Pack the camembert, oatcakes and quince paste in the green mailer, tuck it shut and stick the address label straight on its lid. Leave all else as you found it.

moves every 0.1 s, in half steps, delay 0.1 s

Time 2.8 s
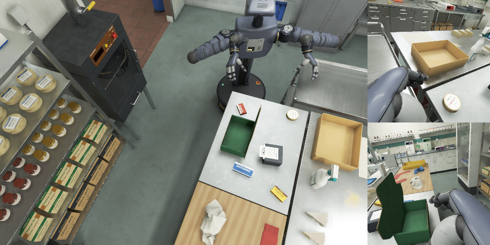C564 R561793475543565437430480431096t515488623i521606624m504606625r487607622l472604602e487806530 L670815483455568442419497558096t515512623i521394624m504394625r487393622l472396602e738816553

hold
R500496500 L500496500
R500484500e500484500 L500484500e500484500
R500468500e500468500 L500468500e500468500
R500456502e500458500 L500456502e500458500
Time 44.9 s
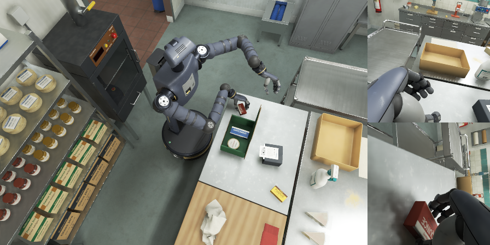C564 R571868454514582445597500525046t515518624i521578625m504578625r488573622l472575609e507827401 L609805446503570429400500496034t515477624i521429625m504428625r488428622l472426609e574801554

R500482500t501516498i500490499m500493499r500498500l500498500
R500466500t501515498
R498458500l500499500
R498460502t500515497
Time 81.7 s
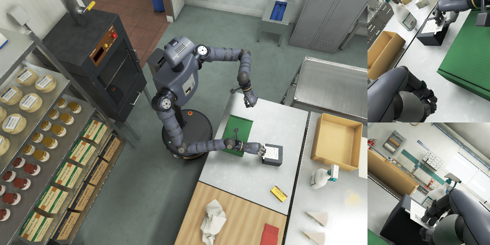C564 R591853366566574485572433485007t515536624i521556625m504559625r487555622l472555609e463850376 L575836441496600506438493578000t515459624i521449626m504451625r487449622l473447610e577813532

hold
Ri500496499
Lt501497499
Rt501506498
Rr501497499
Ri499496499
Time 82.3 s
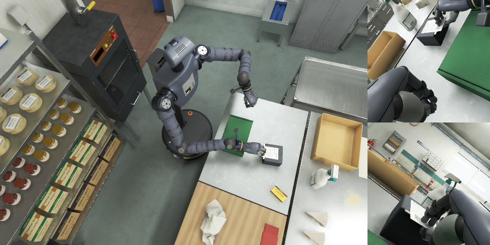C564 R591852366566574485572433485007t515536624i521556625m504559625r487555622l472555609e463850375 L575835441496600506438493578000t515459624i521449626m504451625r487449622l473447610e577813532

Rm500498500r501496498
Rt500506498i499495498
Rt500507498
Rt500508498i500494498m500498499r500498499
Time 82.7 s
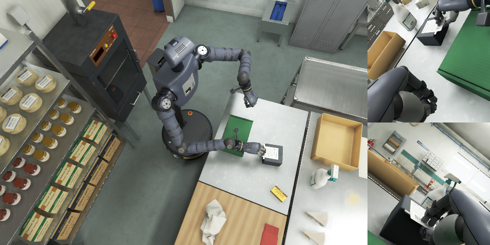C564 R591852366566574485572433485006t515537623i521556625m504558625r488554622l472555609e463850375 L575835441496600506438493578000t515459624i521449626m504451625r487449622l473447610e577813532

Ri500495498
hold
hold
Rt501507498
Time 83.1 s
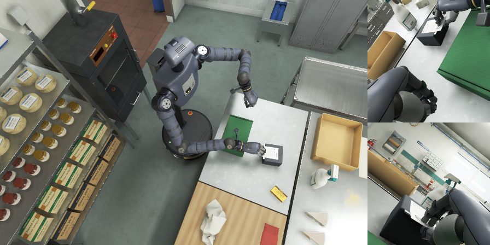C564 R591852366566574485572433485005t515538623i521556625m504558625r488554622l472555609e463850376 L575835441496600506438493578000t515459624i521449626m504451625r487449622l473447610e577813532

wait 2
R502502498
R502498498
R502492498
R500486498i500494498m500498499
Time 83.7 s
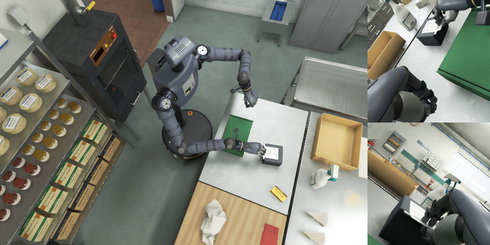C564 R591851366565574485573433484002t515540623i521555625m504557624r488554621l472555609e464849375 L575836441496600506438493578000t515459624i521449626m504451625r487449622l473447610e577813532

R494472500t500504499m500499500r500498499
R486458503i499494498m500499500l500499500
R470442506t500504499i499494498
R460434508m500499500
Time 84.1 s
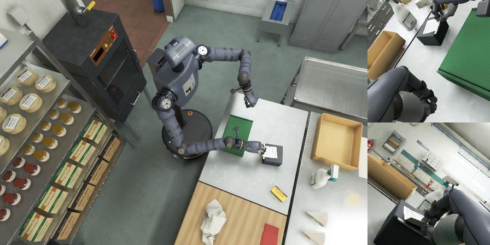C564 R588843366565574485573433484000t515541623i521552624m504556624r488552621l472554609e462848372 L576836441496600506438493578000t515459624i521449626m504451625r487449622l473447610e577813532

R457434512t501504499r500501500
R457436516m500498499l500499500
R451436529t501505498i500496499
R446438545500500498500
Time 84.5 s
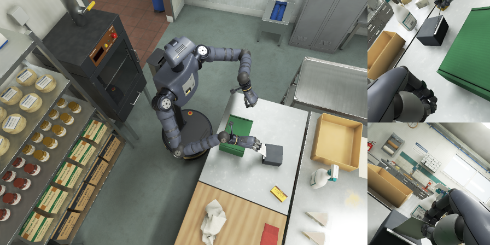C564 R578829370565574485573433484000t515541623i521552624m504556624r488553621l472553609e458845368 L576836441496600506438493578000t515459624i521449626m504451625r487449622l473447610e577813532

R441446563500502496500
R438456577498506492500e489522519
R431470586495512484500
R425484586493516476500
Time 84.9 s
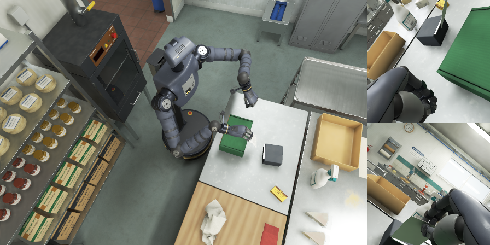C564 R565819386570569481567428482000t515541623i521552624m504555624r488553621l472553609e455851373 L575836441496600506438493578000t515459624i521449626m504451625r487449622l473447610e577813532

R424506578493518476500
R429528566495516480500m500498500
R456540540497510488500
R485540517
